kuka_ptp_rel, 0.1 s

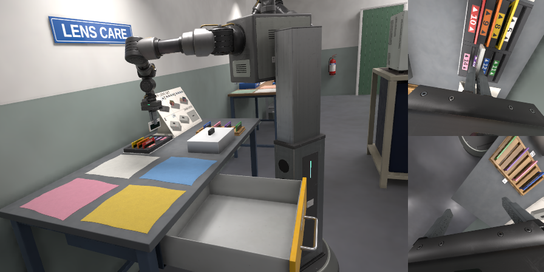R joints 133 9 -147 119 -32 18 -172, 463 -172 1125, 0 -1 -100, 1 100 -1, 110. L joints 94 51 -117 88 -66 3 73, 522 438 973, 0 -1 -100, 82 57 -1, 5. Torso joints 865. Base. Camera -895 945 1288, 83 -48 -28, -52 -85 -10

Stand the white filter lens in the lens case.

R: PTP_REL {A1 0.35, A2 0.01, A3 0.11, A4 -0.02, A5 -0.06, A6 0.40, A7 0.03}
L: PTP_REL {A1 1.09, A2 0.69, A3 -1.80, A4 -2.99, A5 0.56, A6 1.99, A7 -3.41}
L: GRIP(0.1)
SET_torso({t1 -2.7})
